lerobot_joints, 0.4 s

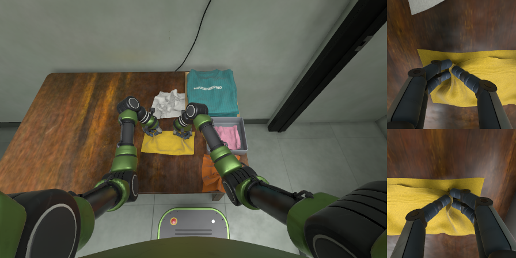R joints -24 19 73 36 -77 107, 539 52 18, 2 -2 -100, 5 -100 2, 0, tips 0 -11 145, 12 6 147, -12 6 146. L joints 7 16 77 38 -103 76, 554 215 18, 2 1 -100, -20 -98 -2, 0, tips 0 9 144, 12 -8 146, -12 -7 146. Torso joints 621. Base. Head 0 60. Camera 100 1 859, 50 0 -87, 0 -100 0
{"right_j1.pos": -24.3, "right_j2.pos": 19.0, "right_j3.pos": 72.9, "right_j4.pos": 36.4, "right_j5.pos": -77.4, "right_j6.pos": 107.2, "right_grip.pos": 0, "right_thumb_x.pos": 0.0, "right_thumb_y.pos": -10.6, "right_thumb_z.pos": 145.2, "right_index_x.pos": 11.5, "right_index_y.pos": 5.7, "right_index_z.pos": 146.6, "right_middle_x.pos": -11.5, "right_middle_y.pos": 5.5, "right_middle_z.pos": 146.4, "left_j1.pos": 7.1, "left_j2.pos": 16.2, "left_j3.pos": 76.9, "left_j4.pos": 38.1, "left_j5.pos": -103.2, "left_j6.pos": 76.4, "left_grip.pos": 0, "left_thumb_x.pos": 0.0, "left_thumb_y.pos": 8.9, "left_thumb_z.pos": 144.3, "left_index_x.pos": 11.5, "left_index_y.pos": -7.6, "left_index_z.pos": 146.0, "left_middle_x.pos": -11.5, "left_middle_y.pos": -7.0, "left_middle_z.pos": 146.4, "t1.pos": 620.5, "forward.pos": 0.0, "left.pos": 0.0, "turn_left.pos": 0.0, "pan.pos": 0.0, "tilt.pos": 60.1}

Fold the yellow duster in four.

{"right_j1.pos": -23.5, "right_j2.pos": 18.2, "right_j3.pos": 73.8, "right_j4.pos": 36.3, "right_j5.pos": -77.8, "right_j6.pos": 106.5, "right_grip.pos": 46, "right_thumb_x.pos": 0.0, "right_thumb_y.pos": -38.9, "right_thumb_z.pos": 144.8, "right_index_x.pos": 11.5, "right_index_y.pos": 38.6, "right_index_z.pos": 145.7, "right_middle_x.pos": -11.5, "right_middle_y.pos": 39.0, "right_middle_z.pos": 145.4, "left_j1.pos": 8.0, "left_j2.pos": 16.1, "left_j3.pos": 76.9, "left_j4.pos": 38.0, "left_j5.pos": -103.2, "left_j6.pos": 75.2, "left_grip.pos": 45, "left_thumb_x.pos": 0.0, "left_thumb_y.pos": 41.0, "left_thumb_z.pos": 144.7, "left_index_x.pos": 11.5, "left_index_y.pos": -32.6, "left_index_z.pos": 146.7, "left_middle_x.pos": -11.5, "left_middle_y.pos": -34.2, "left_middle_z.pos": 146.6, "t1.pos": 620.4, "forward.pos": 0.0, "left.pos": -0.2, "turn_left.pos": 0.0, "pan.pos": 0.1, "tilt.pos": 60.1}
